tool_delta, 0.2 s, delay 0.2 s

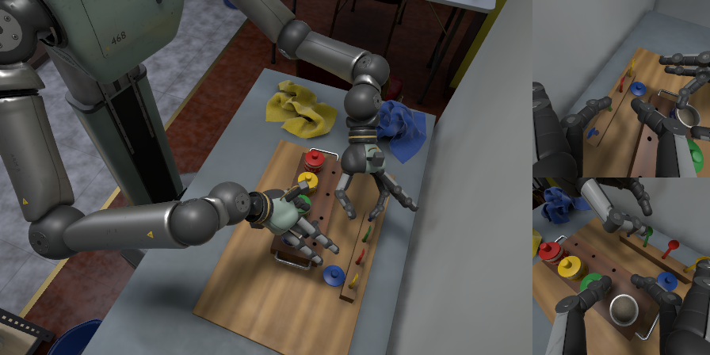R 99 716 389, 69 67 27, 36 0 -93, 27, tips 0 -23 145, 23 101 131, 0 21 146, -23 100 131. L 215 699 389, 3 63 -78, -100 0 -3, 28, tips 0 24 145, 23 -102 129, 0 -22 147, -23 -103 129. Base. Camera 1664, 1 83 56, 100 -1 0

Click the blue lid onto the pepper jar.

R492564514475497522499t500500500i500502499m500500500r500503497 L500500500500500500499t500500500i500500500m500500500r500500500 B500500500
